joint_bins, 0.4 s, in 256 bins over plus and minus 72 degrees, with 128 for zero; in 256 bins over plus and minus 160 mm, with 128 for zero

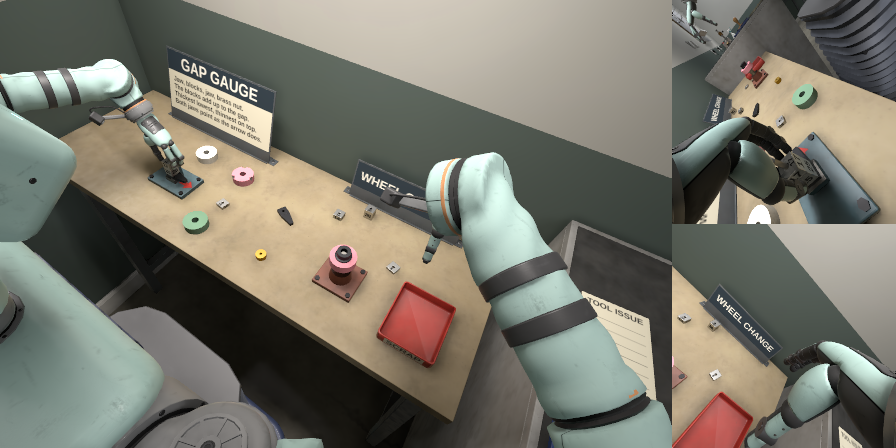R joints 80 90 -47 121 -129 94 -154, 485 -279 1094, 0 0 -100, 100 0 0, 81, tips 13 -10 103, 18 89 104, 3 90 105. L joints 45 85 -45 87 150 -83 -59, 458 394 893, 2 1 -100, -8 100 1, 35, tips 12 -15 105, 18 -63 105, 3 -63 105. Torso joints 220. Base. Camera 111 -298 1507, 55 30 -78, 56 -83 8

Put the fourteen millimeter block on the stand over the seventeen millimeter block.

128 128 128 128 128 128 128 255 128 128 128 128 128 128 128 128 128 134 133 130 131 133 121 136 110 128 128 128 128 128 128 128 127 128 128 128 128 128
